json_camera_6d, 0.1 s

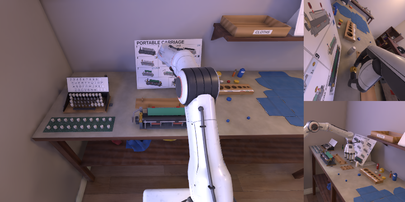R 210 -54 919, 0 70 71, 94 23 -23, 12, tips 25 43 155, 25 88 157, 9 63 93, -14 60 83, -30 58 75. Base. Camera 628, 0 -71 -71
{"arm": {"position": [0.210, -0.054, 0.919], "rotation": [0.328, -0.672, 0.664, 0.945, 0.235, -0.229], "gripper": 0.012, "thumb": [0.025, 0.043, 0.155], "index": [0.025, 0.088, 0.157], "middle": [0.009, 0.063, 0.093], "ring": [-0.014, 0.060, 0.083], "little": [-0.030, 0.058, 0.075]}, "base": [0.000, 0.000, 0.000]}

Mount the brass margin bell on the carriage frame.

{"arm": {"position": [0.210, -0.082, 0.883], "rotation": [0.294, -0.678, 0.673, 0.956, 0.216, -0.200], "gripper": 0.000, "thumb": [0.026, 0.053, 0.152], "index": [0.027, 0.078, 0.153], "middle": [0.009, 0.064, 0.090], "ring": [-0.014, 0.060, 0.081], "little": [-0.030, 0.059, 0.074]}, "base": [0.000, 0.000, 0.000]}
